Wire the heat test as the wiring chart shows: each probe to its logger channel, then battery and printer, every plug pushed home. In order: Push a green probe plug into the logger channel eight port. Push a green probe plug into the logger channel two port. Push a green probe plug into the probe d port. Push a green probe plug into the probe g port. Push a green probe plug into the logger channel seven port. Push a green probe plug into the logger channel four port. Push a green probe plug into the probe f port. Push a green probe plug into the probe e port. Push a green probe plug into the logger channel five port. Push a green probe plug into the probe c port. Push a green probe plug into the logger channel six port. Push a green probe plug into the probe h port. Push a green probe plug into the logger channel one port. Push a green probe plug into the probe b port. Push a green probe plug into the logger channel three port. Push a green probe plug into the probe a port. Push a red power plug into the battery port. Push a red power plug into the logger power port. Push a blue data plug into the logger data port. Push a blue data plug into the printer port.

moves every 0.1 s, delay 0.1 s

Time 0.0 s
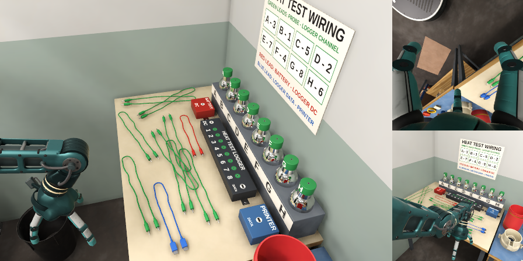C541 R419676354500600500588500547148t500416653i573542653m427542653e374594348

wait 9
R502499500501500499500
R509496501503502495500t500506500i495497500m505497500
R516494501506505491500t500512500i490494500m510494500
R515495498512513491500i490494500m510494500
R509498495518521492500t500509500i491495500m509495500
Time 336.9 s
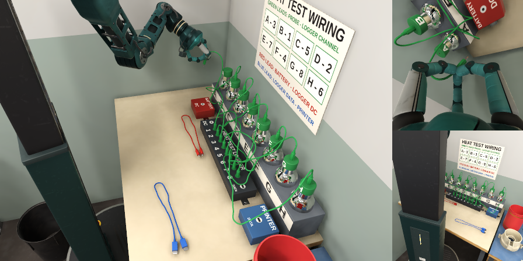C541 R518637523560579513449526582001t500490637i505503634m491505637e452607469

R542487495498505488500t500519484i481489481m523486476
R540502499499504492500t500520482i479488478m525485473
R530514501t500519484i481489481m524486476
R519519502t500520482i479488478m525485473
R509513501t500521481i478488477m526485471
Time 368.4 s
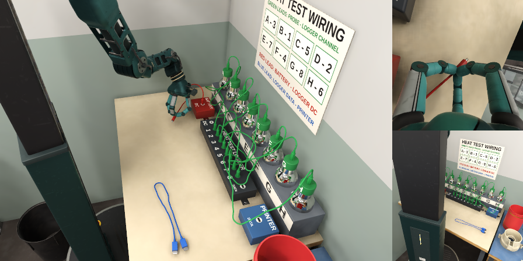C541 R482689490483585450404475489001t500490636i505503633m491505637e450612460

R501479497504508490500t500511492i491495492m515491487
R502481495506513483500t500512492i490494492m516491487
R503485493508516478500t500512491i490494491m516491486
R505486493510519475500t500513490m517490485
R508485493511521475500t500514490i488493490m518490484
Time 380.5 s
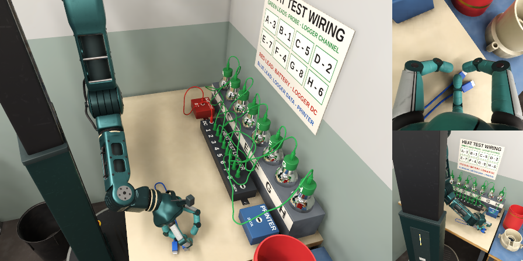C541 R499694354557574465433519428018t500482636i516509637m487508634e440618414

R491505498
R492504499m496502503
R492502500m497502503
R492501502500500502500m497502502
R495503504497500509500
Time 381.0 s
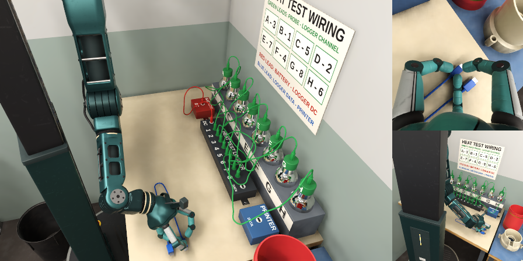C541 R495695353555576465432516428020t500482636i516509637m485509636e440618414

R499506504494500516500m496502502
R501507504492500520500
R501507504492500521500
R501507504493500521500
R501507503493500519500
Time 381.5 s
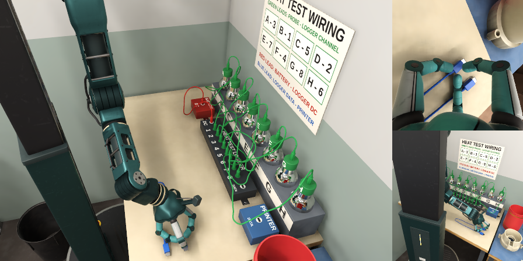C541 R494698355528585455433484428020t500482636i516509637m485509636e440619422

R501506502495500512500
R500505502
hold
R499504501
hold
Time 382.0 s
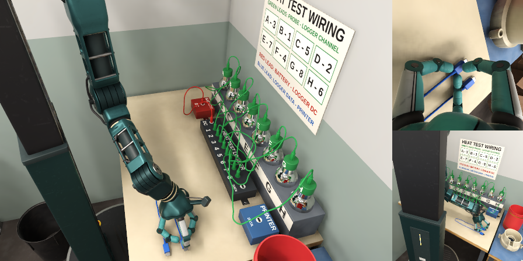C541 R494699355519585451435473429020t500482636i516509637m484509636e440619422

Rm496502502
Rt500503500i497498499m500500501
Rt500505500i495497499m503498500
Ri495497500m504498500
Rt500504500i496498500
Rt500501500i498499500m504498500
R501504501t500501499i498499499m502499499
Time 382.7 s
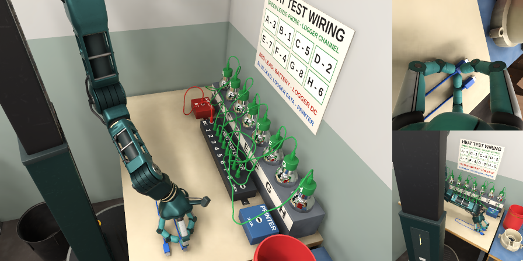C541 R494699355519585451435473429012t500486637i512507636m487508637e440619422

Rt500502498i495497497m504498497
hold
Ri496498497
Ri498499499
hold
Ri500500501
hold
Rt500502498
R501500501m503498498
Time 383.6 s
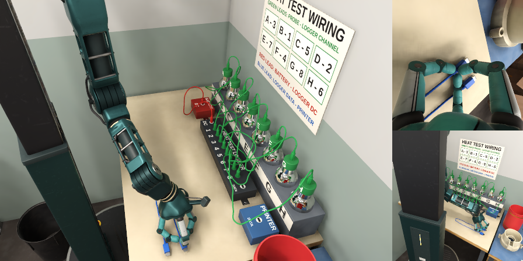C541 R494700355519585451435473429010t500486636i510506634m487507635e440619422

R501497501m503498498
R501494499t500502499i499499500m503497498
R501491499t500502500i497498498
R500488500t500503499i496498498m503498499
R499486501t500504498m504498498
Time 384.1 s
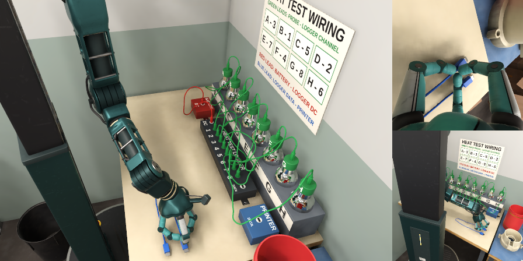C541 R494696355519585451435474429006t500488635i508504634m490506634e439619424

R500485500t500505498i496498498m505497498
R500486499t500506497m506497497
R500491500i496498498m507496496
R500497500t500508495i496498498m508495496
Rt500509494i495497497m508495495
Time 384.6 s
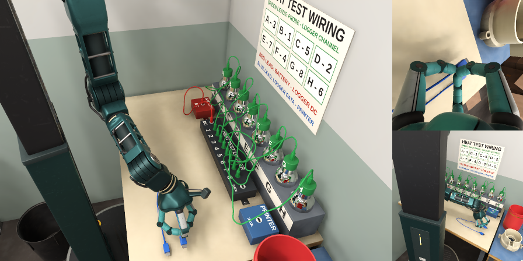C541 R494690355519585451435474429002t500488637i505503633m491505634e438619425

hold
Rt500509494i493496495m509495494
Ri492495494m509495494
R500500501500501500500t500495502i506503503m496502503
R497501503500504500500t500490502i510506502m491505502
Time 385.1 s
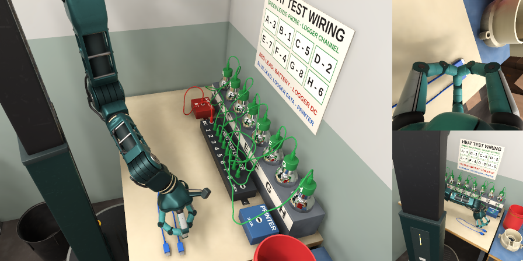C541 R494690355519585451434474429000t500492635i506503634m493504635e438619425

R493502506500507500500t500490502i510506502
R492502507500508500500
R492501507500508500500t500498500
hold
hold
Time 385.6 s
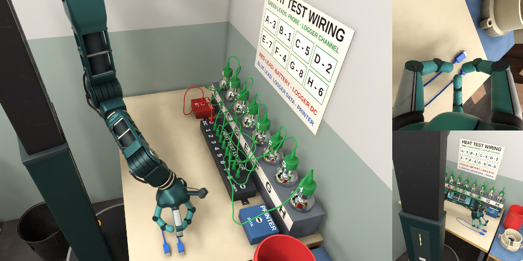C541 R490691358513585449426474438020t500482637i516509636m484509636e436619430

R500500500
hold
R500501500500500498500
R501501497502501491500
R502501493504501483500
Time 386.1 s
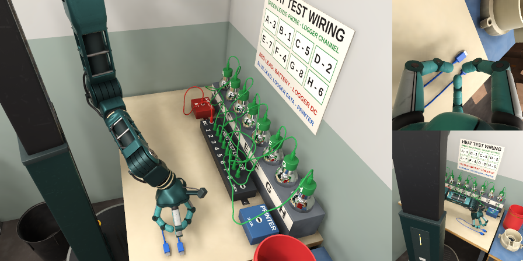C541 R491691357520585451424482438020t500482637i516509636m484509636e436619430

R503501490505500479500
R504501490505500478500
R504501490505500479500
R503502491504500480500
R502504494502500487500
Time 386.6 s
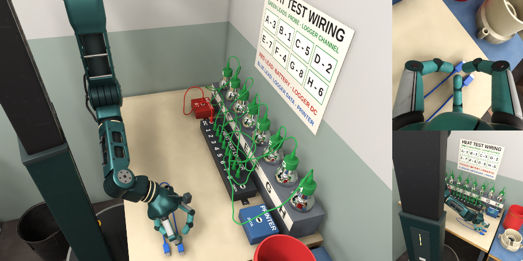C541 R493692353549576458423515438020t500482637i516509636m484509636e438619422

R501506498
R500507500
R500507500
R496505501
R493503501500500502500
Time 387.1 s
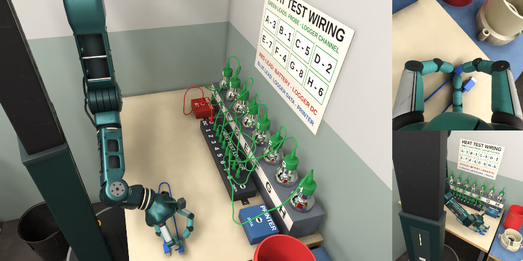C541 R493695352553574458424519438020t500482637i516509636m484509636e439618419

R495504501498500509500
R500506502496500517500
R502506502496500521500
R502506502495500522500m498501502
R502506502495500522500m497501502
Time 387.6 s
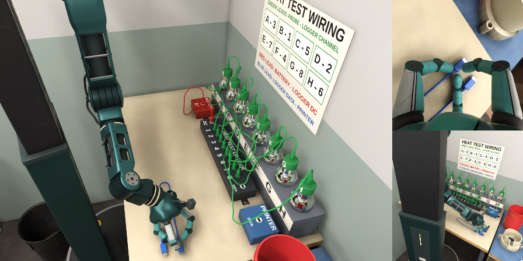C541 R492698353525584452423487437019t500482637i516509636m486508636e439619423

R502506501495500520500
R501506500497500512500
R500505500m497502502
hold
hold
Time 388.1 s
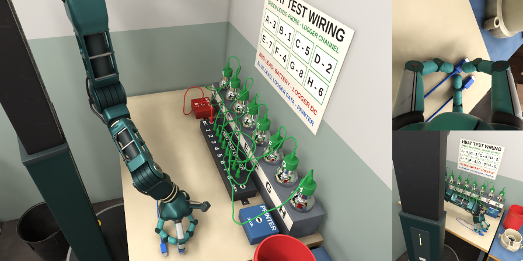C541 R492699353512585449426473438019t500482636i516509636m485509636e440619423

Rt500503500i498499500m501500501
Rt500505500i496498500m503498500
hold
Rt500504500i496498500m504498500
Rt500502500i500500501
Rt500499500m504498501
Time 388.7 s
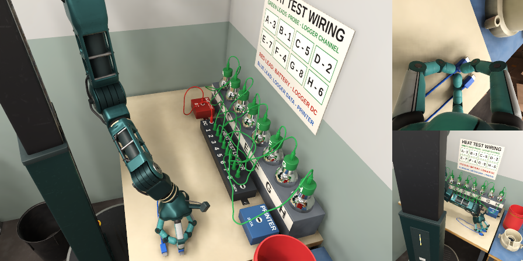C541 R492699353512585449426473438011t500487637i513507636m488507636e440619423

Rt500500499i499500500m499500500
Rt500502498i497498498m502499498
Rt500504498i495497497m504498497
hold
hold
R500500500i499499500
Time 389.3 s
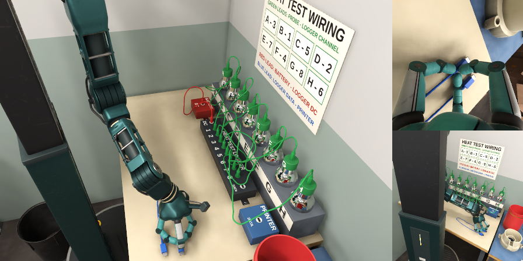C541 R492699353512585449426473438008t500487636i510506634m489506636e440619423

R500497500
R501494499t500503498m503498498
R501491499t500504498i498499500m504497498
R500489500i496498498
R499486501t500504498i496497498m505497497
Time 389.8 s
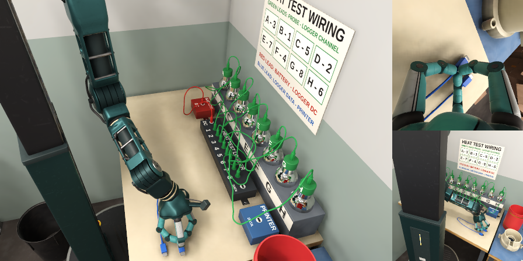C541 R492696353513585449426474438004t500489635i508505634m491505635e439619424

R500485500t500504498i496498498m506496496
R500486499t500505497i496498498m507496495
R500491500t500506497i496498498m508495495
Rt500507496i495497497m509495494
Ri495497496m510494493
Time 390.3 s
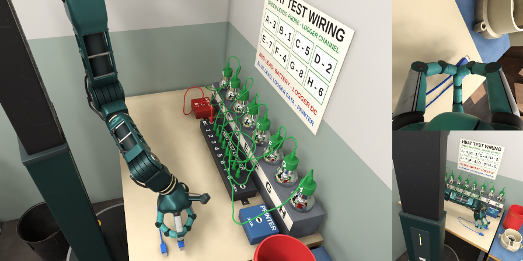C541 R492690353513585449426474438001t500490636i506503634m491505636e438619426

Rt500508495i494496495m511494492
R501498500500501499500t500509494i493496494m511493491
R502489501502504497500i492496494m512493491
R503480502505508494500t500510494i492495494m513493490
R505480504510515490500t500510493i491495493m513492489
